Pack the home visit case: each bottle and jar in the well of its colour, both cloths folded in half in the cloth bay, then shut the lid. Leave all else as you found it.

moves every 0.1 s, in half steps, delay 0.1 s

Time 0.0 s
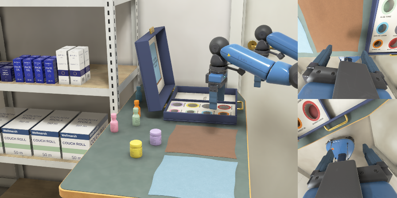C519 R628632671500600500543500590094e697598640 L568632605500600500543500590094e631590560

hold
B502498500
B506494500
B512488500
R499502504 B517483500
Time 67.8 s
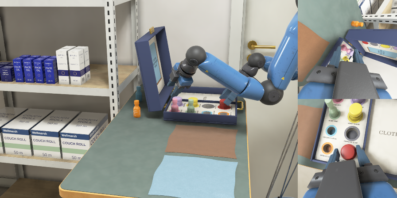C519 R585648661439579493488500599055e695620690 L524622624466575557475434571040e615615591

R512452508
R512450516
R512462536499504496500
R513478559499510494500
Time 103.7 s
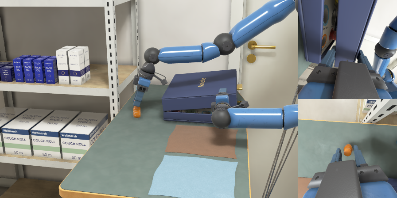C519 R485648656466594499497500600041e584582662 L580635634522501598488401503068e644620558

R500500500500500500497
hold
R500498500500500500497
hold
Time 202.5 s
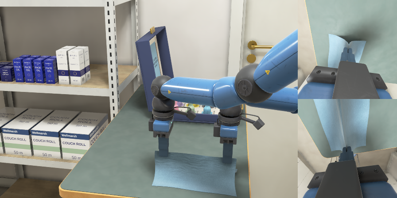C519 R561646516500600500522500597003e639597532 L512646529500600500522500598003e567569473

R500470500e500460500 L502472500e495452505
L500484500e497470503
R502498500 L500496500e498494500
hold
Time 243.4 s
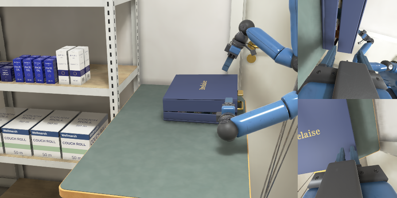C519 R595626716461591510526500597020e669603656 L583640618522500598496400501067e641604564

R475510487
R475516489
R484520493
R495520497
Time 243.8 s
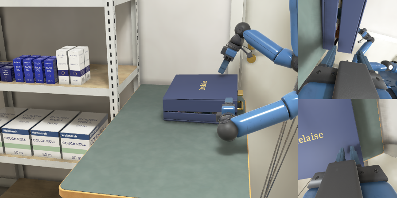C519 R590629713461591510526500597020e670603658 L583640618522500598496400501067e641604564

R500518498
R500516500
R502514500
R500512500
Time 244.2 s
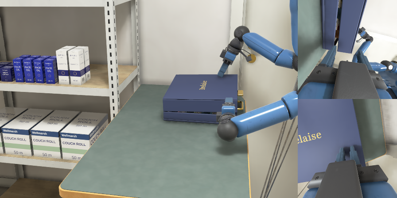C519 R590633713461591510526500597020e671603657 L583640618522500598496400501067e641604564

R500512500
R500514500
R500516500
R498516500498500498500
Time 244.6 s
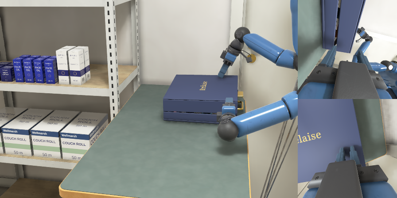C519 R590634713460591511526500597020e671603657 L583640618522500598496400501067e641604564

R498516500
R498514500
R496514501
hold
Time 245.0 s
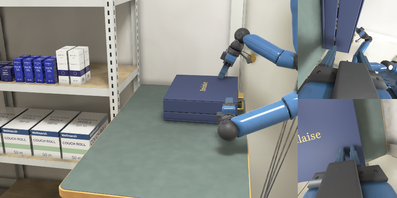C519 R590635713461591510526500597020e671603657 L583640618522500598496400501067e641604564

hold
hold
R496500501500500500540 L494496499500500500527
R497490503500500500540 L491490496500498500500
R497472503498500502540 L486482491500494500500
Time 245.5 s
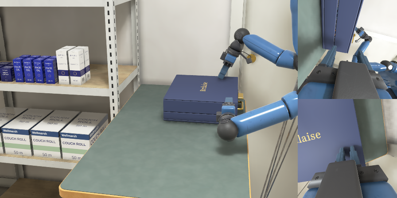C519 R590635713461592510526500597021e671603657 L582639618521500598496400501067e641604564

R500456502498500502540 L483474487500492500500
R501448504500500500540 L480468484500492500500
R498446509500500500537 L478468482500490500500
R494448518501500506500 L474468483500490500500
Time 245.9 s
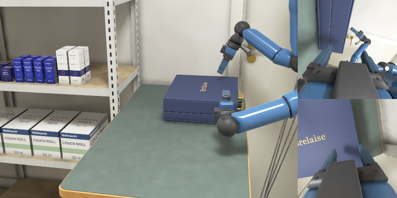C519 R590626714461591510526501597079e669603659 L578633615515500599496400501094e643604564

R489452525502500510500 L474468483500490500500
R484454530505500513500 L476466483502490500500
R481456535505500515500 L476466483502490500500
R481456537503500516500 L476466483500490500500
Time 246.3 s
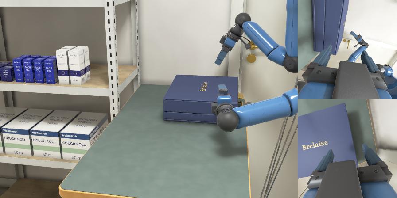C519 R587615720453587513526500597094e663604663 L572626611508500600495400500094e644604565

R481456537503500516500 L478468482500490500500
R483460534503500516500 L478470484500490500500
R486466530505500513500 L481472486500492500500
R489474523504500509500 L485480489500494500500
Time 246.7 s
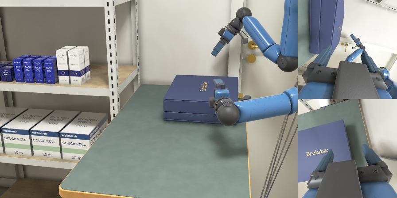C519 R583606728443581515526501597094e658605668 L567619607500500600495400500094e644604566

R493484514501500506500 L490488492
R497492507 L495494497502498502500
hold
L500500500500500500500
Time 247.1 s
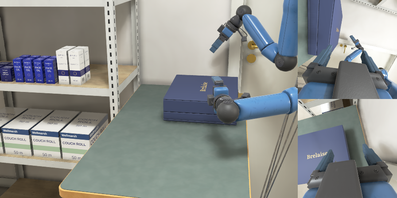C519 R582602731440579516526500597094e656604671 L565617606498500600496400499094e643604566

hold
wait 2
R500500498
hold
hold
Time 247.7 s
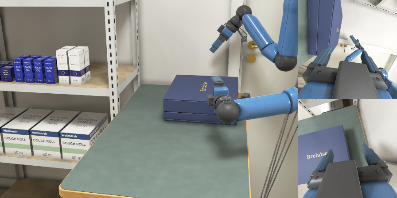C519 R582603730440579516526500597094e656604671 L565617606498500600496400500094e643604566

hold
hold
hold
hold
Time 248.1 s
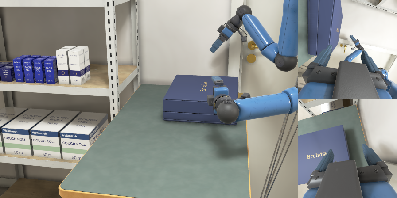C519 R582603730440579516526500597094e656604671 L565617606498500600496400500094e643604566

hold
hold
hold
hold
